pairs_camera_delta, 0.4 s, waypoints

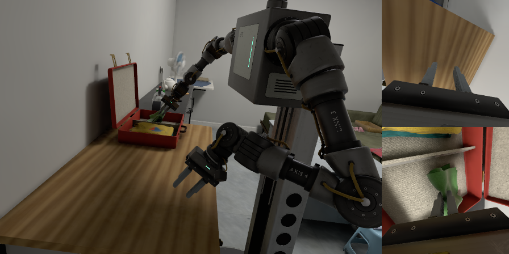R -186 -83 1612, -63 73 27, -78 -61 -16, 9. L -22 178 744, -65 71 27, -75 -64 -15, 40. Base. Camera 520, 10 -95 -31

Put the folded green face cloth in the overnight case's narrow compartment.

R: position x=+21 y=+22 z=+5 rotation rx=-0.3 ry=+1.3 rz=-3.0 grip=-4 | L: position x=+0 y=+0 z=+0 | base forward=+0 left=+0 turn_left=+0.0
